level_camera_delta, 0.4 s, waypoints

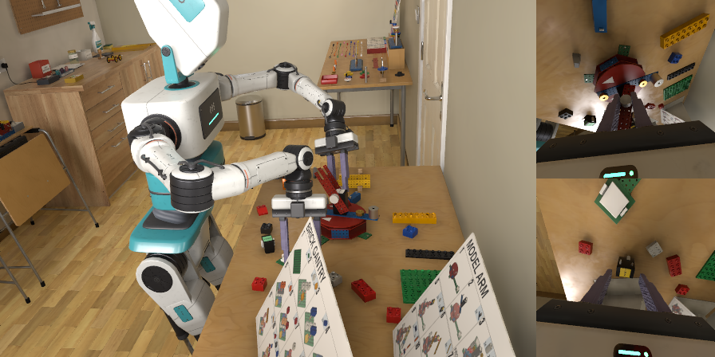R 11 709 1021, -4 96 -26, 99 0 -16, 63. L 149 692 1360, -4 80 -60, 88 -26 -39, 26. Base. Camera 1607, -4 42 91, 99 10 0

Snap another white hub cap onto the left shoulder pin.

L501500504499500500495 B500500500
